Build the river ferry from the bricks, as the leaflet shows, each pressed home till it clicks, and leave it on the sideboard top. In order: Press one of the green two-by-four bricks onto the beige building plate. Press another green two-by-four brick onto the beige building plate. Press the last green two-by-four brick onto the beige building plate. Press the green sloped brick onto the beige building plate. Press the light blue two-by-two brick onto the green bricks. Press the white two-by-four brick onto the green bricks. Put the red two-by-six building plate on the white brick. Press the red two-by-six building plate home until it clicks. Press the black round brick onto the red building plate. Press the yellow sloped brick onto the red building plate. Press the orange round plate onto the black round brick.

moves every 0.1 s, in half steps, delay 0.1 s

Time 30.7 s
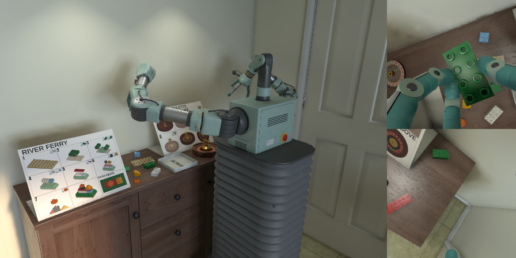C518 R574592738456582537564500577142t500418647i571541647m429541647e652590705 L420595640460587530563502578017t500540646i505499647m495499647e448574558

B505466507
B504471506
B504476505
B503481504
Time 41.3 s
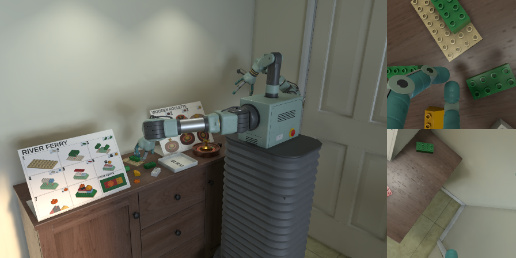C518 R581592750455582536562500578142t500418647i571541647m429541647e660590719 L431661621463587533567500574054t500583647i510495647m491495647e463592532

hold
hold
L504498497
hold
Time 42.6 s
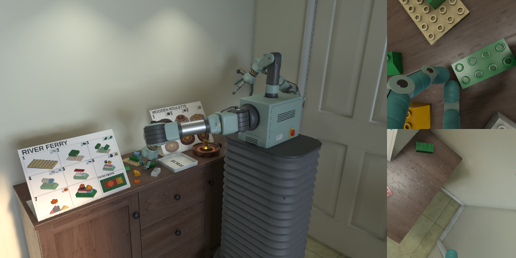C518 R581592750455582536562500578142t500418647i571541647m429541647e660590719 L433672619464586535570500572054t500583647i510495647m491495647e463596532

L501502498
hold
L501498498
hold
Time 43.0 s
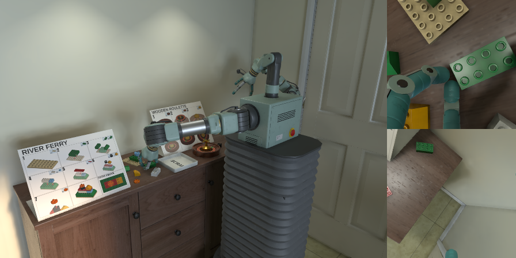C518 R581592750455582536562500578142t500418647i571541647m429541647e660590719 L433672619464586535570500572054t500583647i510495647m491495647e463596532

Lt500488500i495502500m505503500
hold
Lt500487500i495502500
Lt500491500i498501499m503501499
Lt500480501i485509490m516509489
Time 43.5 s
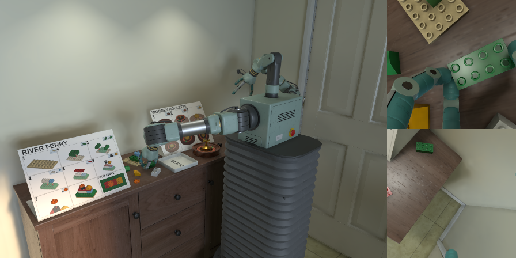C518 R581592750455582536562500578142t500418647i571541647m429541647e660590719 L433672618464586535570500572043t500572646i507495648m494495648e463596532

Lt500468500i473516478m528518476
Lt500460497i466521466m535523463
hold
hold
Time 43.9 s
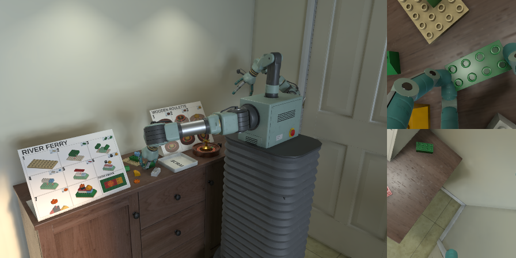C518 R581592750455582536562500578142t500418647i571541647m429541647e660590719 L433672618464586535570500572039t500567646i506495647m496494647e463596532

L501494498t500463498i468521468m533523466
L501488498500498500500
L500468500500494500500
L498450504499488497500
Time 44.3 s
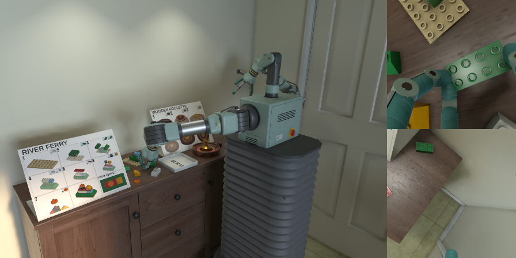C518 R581592750455582536562500578142t500418647i571541647m429541647e660590719 L433671618464586535569500573039t500567646i506495646m496494647e463596532

L491440513497466489500e487474538
L482440522494440481500i468520469m532524466e479472570
L473450531493418478500e474474602
L468462535493404478500i468521468e475474618
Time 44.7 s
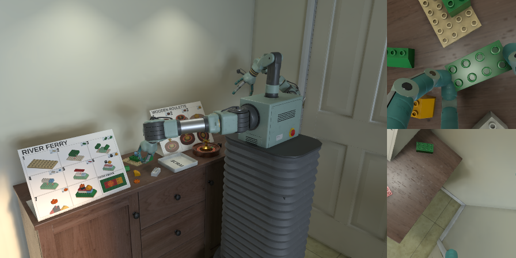C518 R581592750455582536562500578142t500418647i571541647m429541647e660589719 L430662621463590523547497588039t500567646i506495646m496494647e461591540

L468472535490398484500e480480629
L468478535490396488500
L470484536491396495500
L470488536490394502500
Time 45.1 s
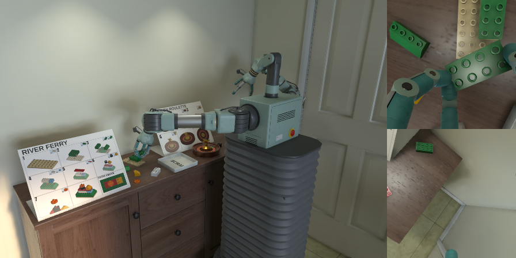C518 R581592750455582536562500578142t500418647i571541647m429541647e660590719 L425659626465594497490500600039t500567646i506495646m496494647e458589560

L470494536488396510500
L468498535488398514500
L470504532488406519500i467520468
L475510527489416521500
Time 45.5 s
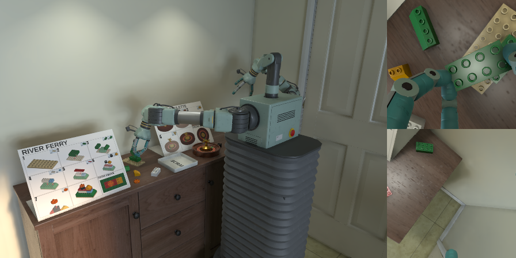C518 R581592750455582536562500578142t500418647i571541647m429541647e660590719 L419659632469591471437504578039t500567646i506495646m496494647e461589583

L481518519491438518500
L487526511493458514500
L494522503
hold
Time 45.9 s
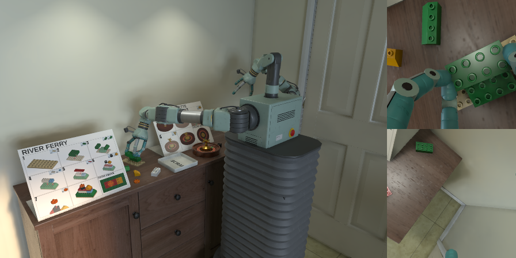C518 R581592750455582536562500578142t500418647i571541647m429541647e660590719 L417662634473587458417501556039t500567646i505495646m495494647e467594598

hold
hold
hold
L504514500496498500500
L505530503491494500500
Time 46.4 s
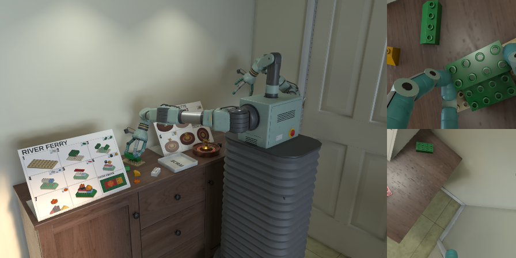C518 R581592750455582536562500578142t500418647i571541647m429541647e660590719 L417663634472586458417500555039t500567646i505495646m495494647e467595600

L507536504491494500500
L505530503
L504520500497500501500
L504514497
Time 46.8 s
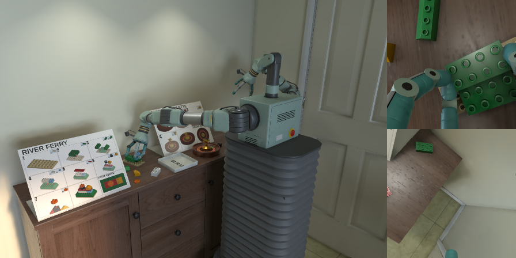C518 R581592750455582536562500578142t500418647i571541647m429541647e660590719 L417668635474584453415503552039t500567646i505495646m495494647e471600606

L502508496
hold
hold
hold
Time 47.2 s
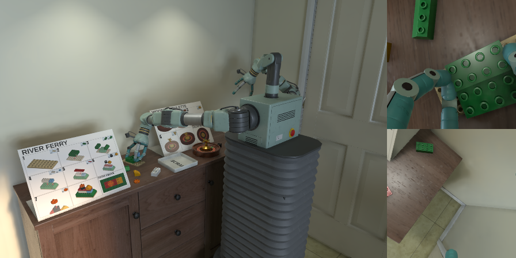C518 R581592750455582536562500578142t500418647i571541647m429541647e660590719 L417670635473584453415503553039t500567646i506495646m496494647e472601607

hold
hold
L503498495t500464498i468521468m531524467
L503494495
hold
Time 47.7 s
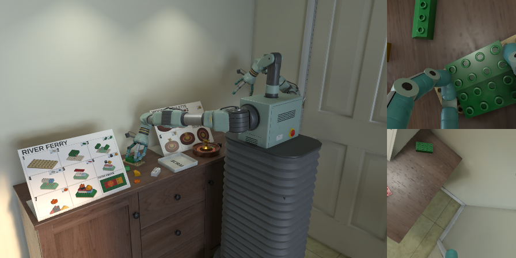C518 R581592750455582536562500578142t500418647i571541647m429541647e660590719 L417670636473584453415503553039t500567646i506495646m496494647e471601606

L504496493
L505500494500498500500
L505504496
hold
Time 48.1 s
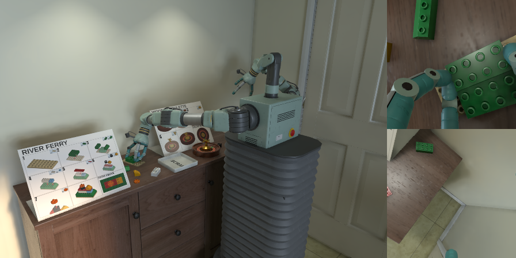C518 R581592750455582536562500578142t500418647i571541647m429541647e660590719 L418670635473584453415503553039t500568646i505495646m495495647e471601606

hold
L502502496
hold
hold
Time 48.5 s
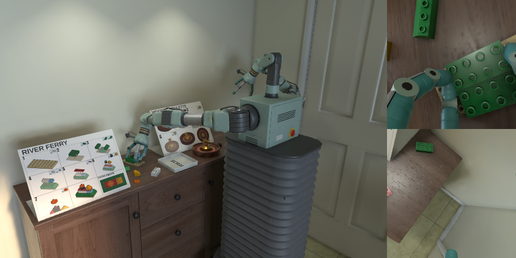C518 R581592750455582536562500578142t500418647i571541647m429541647e660590719 L418670635473584453415502552039t500568646i506495646m496495647e472601607

hold
L503506495t500463498i467520468m531525468
L503512495
L503516495
L503520495
L503524495
L503528495i466519467m530525468
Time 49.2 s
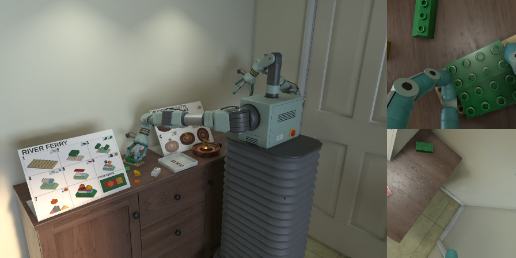C518 R582592750455582536562500578142t500418647i571541647m429541647e660590719 L418671635473584453415501552039t500568646i506495646m496495647e472602607

L503532495t500462498i468521468m533522466
L503532495
L503536495498502495500i467521468
L504540493
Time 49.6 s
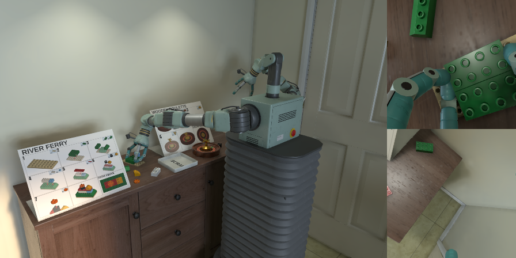C518 R582592750455582536562500578142t500418647i571541647m429541647e660590719 L418672636472584453414500551039t500567646i507494647m498494646e473603608

L496502498500500500500m531523468
hold
hold
hold
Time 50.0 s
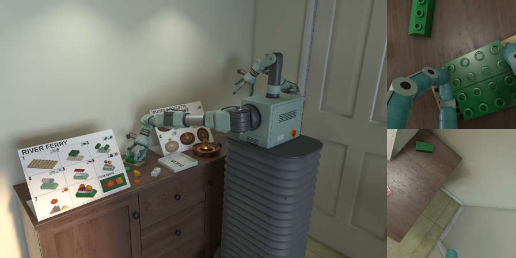C518 R581592750455582536562500578142t500418647i571541647m429541647e659590719 L417672636471584453414499551039t500567646i507494647m498494646e473603608

hold
hold
Lt500468499i469520471m528521471
Lt500503502i503500499m494501501
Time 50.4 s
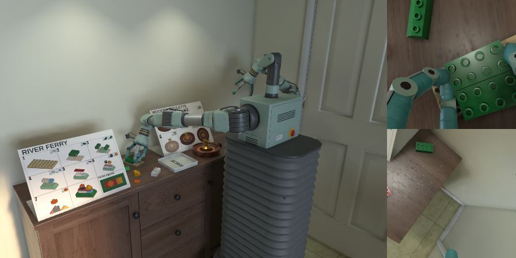C518 R581592750455582536562500578142t500418647i571541647m429541647e660590719 L417672636471584453414499551039t500567646i507494647m498494646e472602608

Lt500499503i505499500
Lt500495504i504499500
Lt500496504m493502501
Lt500499502i501500500m489504501
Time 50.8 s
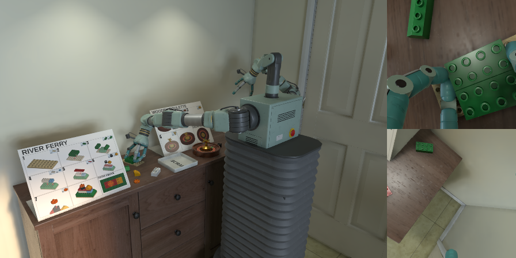C518 R581592750455582536562500578142t500418647i571541647m429541647e660590719 L417672636471584453414499551045t500570648i511493647m496493646e472602607

Lt500505500m485506502
Lt500513496i501501500m482507503
Lt500519493m480506505
Lt500520491m482505505
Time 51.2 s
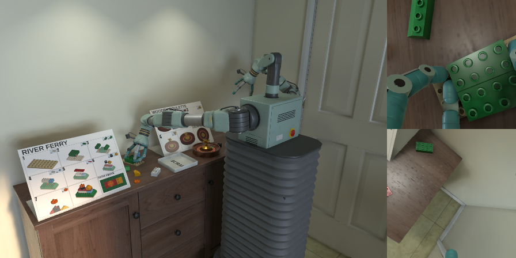C518 R581592750455582536562500578142t500418647i571541647m429541647e660590719 L417671636471584453414499551052t500580647i512494647m492498644e472602607

Lt500511495m486501505
Lt500501500i500499500m489498505
Lt500496503m493494505
Lt500495502m495491505
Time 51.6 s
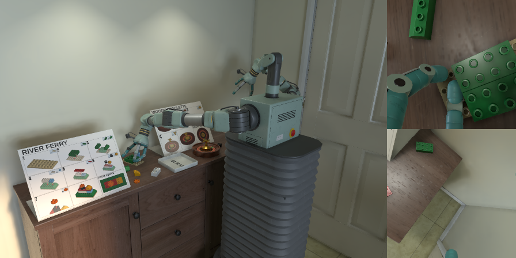C518 R581592750455582536562500578142t500418647i571541647m429541647e660590719 L417671636472584453414499551061t500593642i512494647m491499645e472602608

Lt500497501m496488505
Rt500502500i496498500m504498500 Lm495486505
Ri481489506m519489506 Lm493486505
Ri481489505m519489505 Lm489490505
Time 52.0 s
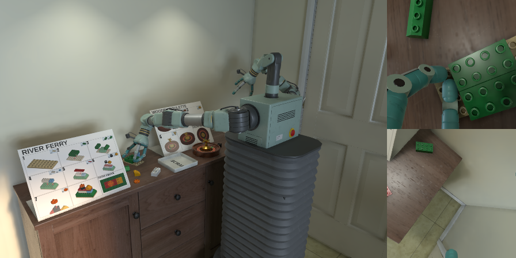C518 R581592750455582536562500578142t500419647i568539647m432539647e660590719 L417672636472584453414499551059t500589643i512493647m495492646e472602608

Ri481489504m519489504 Lm485495506
Ri481489502m519489502 Lm484504504
Ri481489500m519489500 Lm484508503
Ri481489499m519489499 Lm485509502
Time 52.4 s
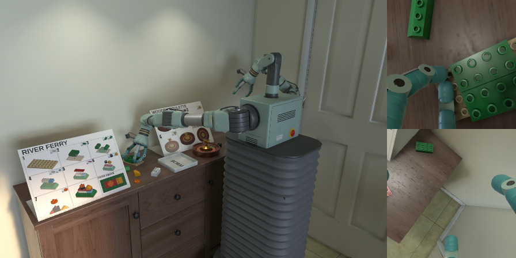C518 R581592750455582536562500578105t500420647i544526652m456526652e660590719 L417671636472584453414500551061t500589643i512493647m493490647e472602607

Ri482489498m518489498 Lm487509501
Ri484491498m516491498 Lm487509501
Rt500498500i485492497m515492497 Lm488507502
Rt500497500i486492497m514492497 Lm490502503
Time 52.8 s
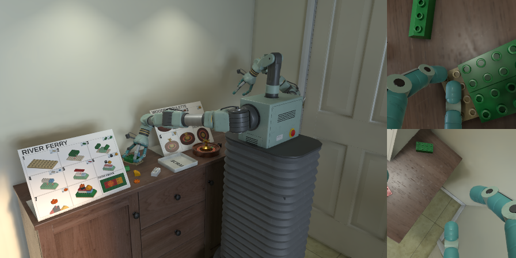C518 R581592750455582536562500578073t500420647i523513651m477513651e660590719 L417672636472584453414500551059t500589643i512493647m490499645e472602608

Rt500497499i487493496m513493496 Lm492497505
Lt500501500m495493505
Lt500500501m497489505
R499500497t500499500 L503500495m497485505
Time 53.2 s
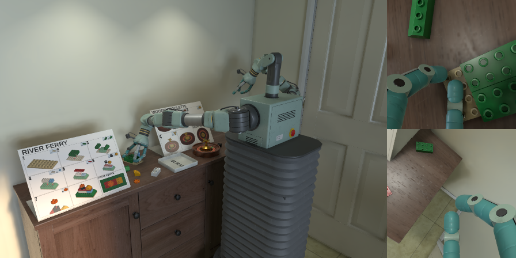C518 R581592750455582536562500578054t500417646i510506647m490506647e660590719 L417672636472584453414500551059t500590643i512493647m491499646e472602608

R495512504500496500500 L504478493m496483504
R489532512499490497500 L506448492t500499500m494486503
R466560523499482497500 L515410485m493495501
R443584531498478495500 L531382475t500497501m500508498
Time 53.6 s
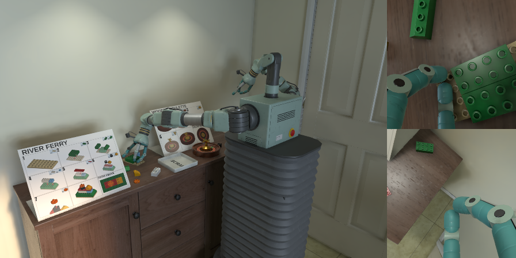C518 R580595752454582534560500580053t500416646i509505646m491505646e660592719 L417668636472584453414500551067t500589644i512493647m489482650e470597605

R423598535498476495500 L555382459t500497501m503512497
R416602535500476496500 L577394443t500497501m504510497
R410606534499476497500e423560510 L596414428t500498501
R406612534499476497500e413564507 L614428415t500498501
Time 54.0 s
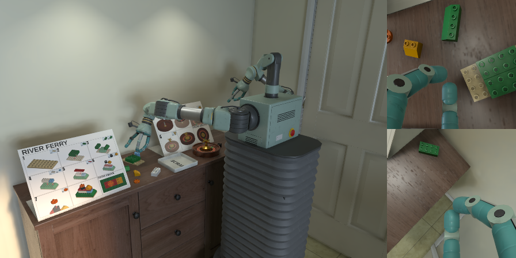C518 R568611758453584527549500587053t500416646i509505646m491505646e650600721 L426649630471584454414499552058t500585645i512493647m490493647e463581589

R401618534499476497500 L627444408m501501500
R398622535499476497500 L637458402e489454409
R399624533501478498500 L639472401
R401628530501478498500 L642480400
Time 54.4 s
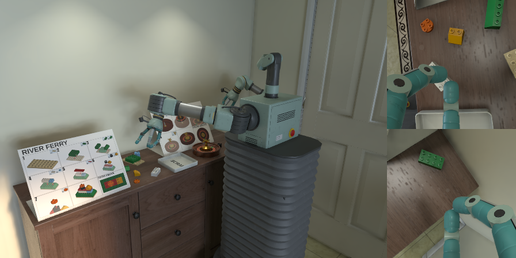C518 R552631764451585519536500593053t500416646i509505646m491505646e635610721 L446641616471584454415499552056t500584646i512493647m491494647e461572572

R407626526501482498500 L636490404e497486444
R417620520500484500500 L626498410e497498458
R435602513 L605506424e497506471
R451582508502494501500 L582510441
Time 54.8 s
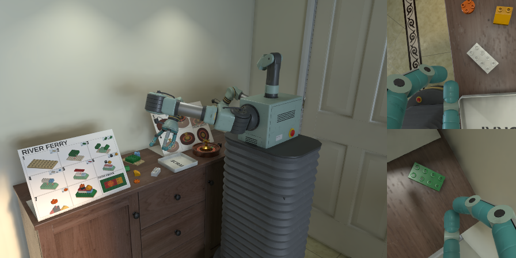C518 R537652768450585513526501597053t500416646i509505646m491505646e620617718 L467639601471584454415499552056t500584646i512493647m491495647e460571563

R470556502 L556510461
hold
L514502491
hold
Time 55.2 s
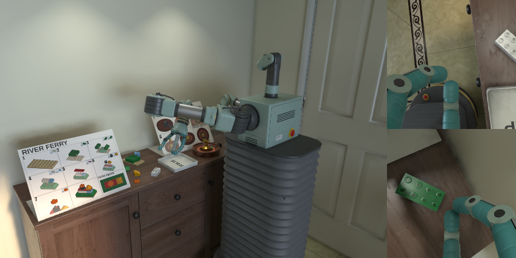C518 R531661769449585512524500597053t500416646i509505646m491505646e616620717 L476641594471584453414499552056t500584646i512493647m491495647e460573562

R501498498
hold
hold
hold
R503496499 L503498499
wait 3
R503510499500498500500
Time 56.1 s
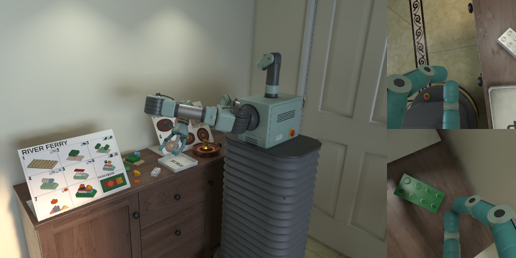C518 R531661769449585513524500597053t500416646i509505646m491505646e615620717 L476641594472584453414500551056t500584646i512493647m491495647e460573562

R502526501
R503544499
R503552499
R503546499
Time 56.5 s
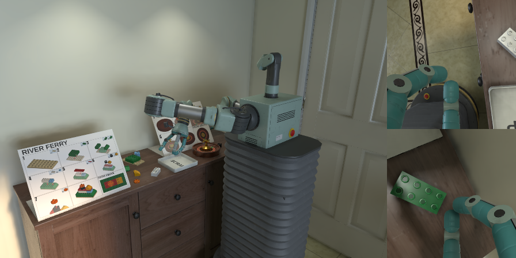C518 R531667769449585512523500597053t500416646i509505646m491505646e615622716 L476641594472584453414500551056t500584646i512493647m491495647e460573563

R501534498
R502520496
hold
hold
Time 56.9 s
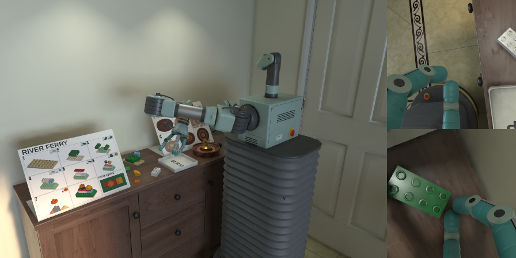C518 R531672769449585512523500597053t500416646i509505646m491505646e614624715 L476641594472584453414500551056t500584646i512493647m491495647e460573563

hold
R501496498
hold
Rt500514500i496497500m504497500
hold
Rt500515500
Rt500509500i498499499m502499499
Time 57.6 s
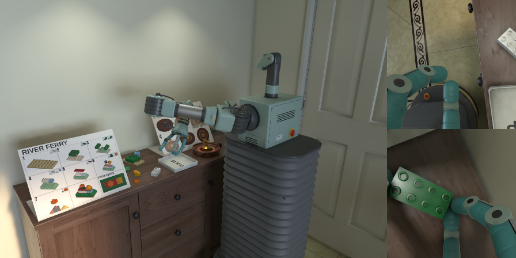C518 R531672769449585512523500597043t500427646i507504647m493504647e614624715 L476641594472584453414500551056t500584646i512493647m491495647e460573563

Rt500520502i485491490m515491490
Rt500532500i473484477m527483477
Rt500541497i466479465m534478465
Ri467479466
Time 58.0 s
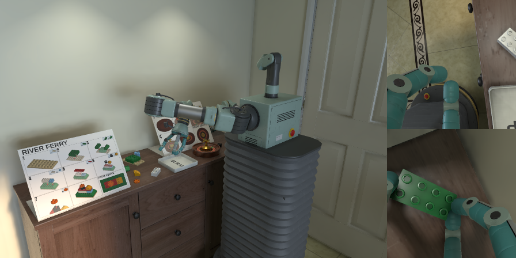C518 R531672769449585512523500597039t500432646i505505647m495506647e614624715 L476641594472584453414500551056t500584646i512493647m491495647e460573563

Ri468479468
Rt500538498m532478468
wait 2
R504496497
R504490497
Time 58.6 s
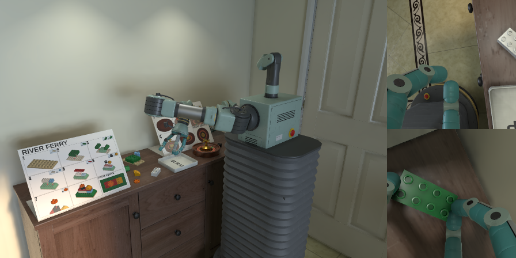C518 R531672769449585512523500597039t500433646i505506646m495506647e614624715 L476641594472584453414500551056t500584646i512493647m491495647e460573563

R508472497e499494502
R511448497e505486507
R523418494500502500500 L503498499
R537392490
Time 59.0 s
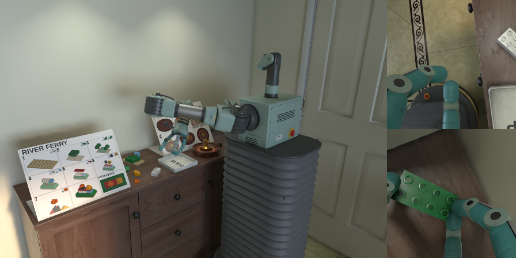C518 R532668769449585512523500597039t500433646i505506646m495506647e616623716 L476641594472584453414500551056t500584646i512493647m491495647e460573563

R550372478501506498500
R556360466501508498500
R559360447502514496500e564448520
R556364430503518495500e560450515 L501498498
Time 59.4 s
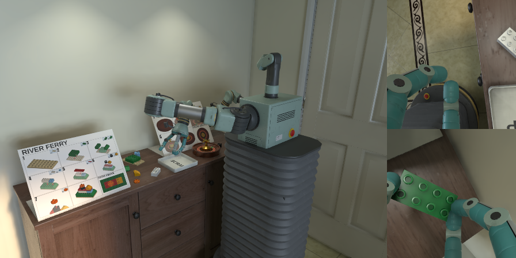C518 R540647766450586515527499596039t500433646i505506646m495506647e628614720 L476641595472584453414500551056t500584646i512493647m491495647e460573563

R550376409504522493500
R541388391505526494500
R526408372506532492500e523432512
R507428361508534493500e498418512
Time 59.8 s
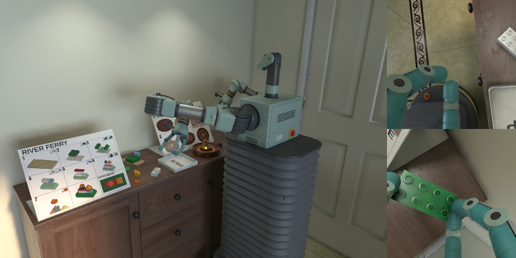C518 R548628752455587523539495592039t500433646i505506646m495506647e636606722 L476641594472584453414500551056t500584646i512493647m491495647e460573563

R480454370507532495500e469412511
R459474388505528496500e440420507
R447490423504518497500e431436503
R448496453502512496500e436454501
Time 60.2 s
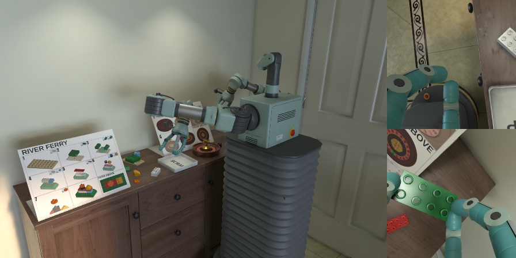C518 R544620732463587534554490584039t500433646i505506646m495506647e629592723 L476641594472584453414500551056t500584646i512493647m491495647e460573563

R464500479e455474499
R482498491500502500500
hold
hold
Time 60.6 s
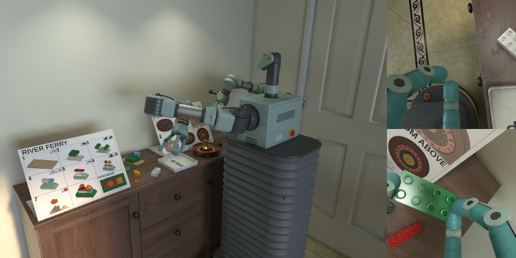C518 R538621728466587536557489581039t500433646i505506646m495506647e624589723 L476641594472584453414500551056t500584646i512493647m491495647e460573563

R501498498
hold
hold
hold
hold
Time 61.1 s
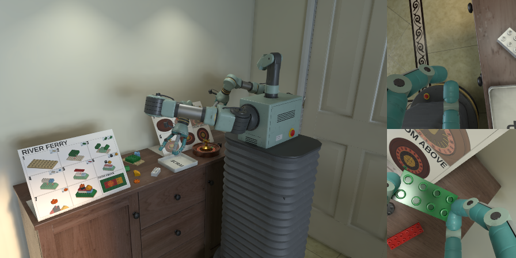C518 R538621728465587536557489582039t500433646i505506646m495506647e624589723 L476641594472584453414500551056t500584646i512493647m491495647e460573563

hold
B500502501
B501510504
R499498497 B503521509
B504532514
B505542519
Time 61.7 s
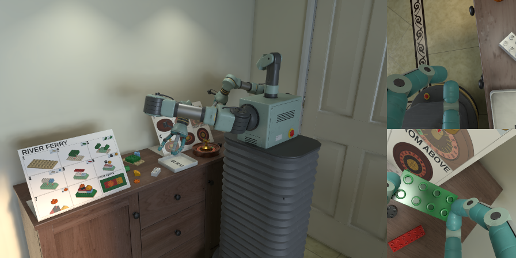C518 R532621725464587535555490583039t500433646i505506646m495506647e614589719 L472641590472583452413499550056t500584646i512493647m491495647e454573555

B506550522
R500496496 B507557525
B507562527
B507565529
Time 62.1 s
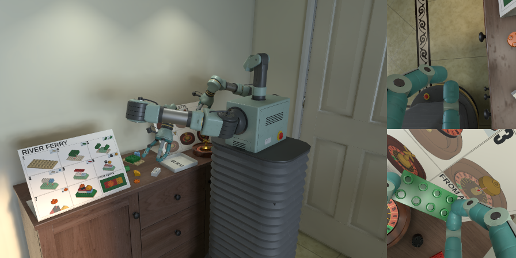C518 R503621706462587533549489586039t500433646i505506646m495506647e585589706 L453641568476584451410500544056t500584646i512493647m491495647e437573531

B507566529
B507565529
B506563528
B506558526
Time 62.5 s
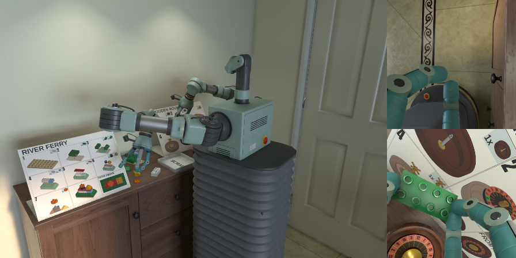C518 R471621681460587529542489590039t500433646i505506646m495506647e553589689 L432641538480584449407500536056t500584646i512493647m491495647e420573501

B506552523
B505544520
B504535516
B503524511
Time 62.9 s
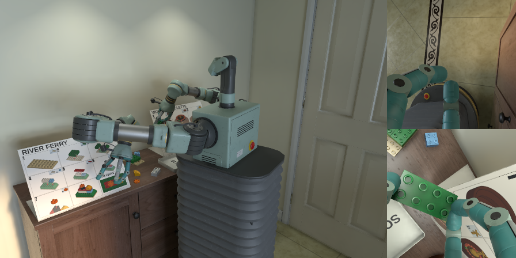C518 R447621659458587527536489593039t500433646i505506646m495506647e531589674 L418642515484584448404500530056t500584646i512493647m491495647e410573479

B502514506
hold
hold
hold
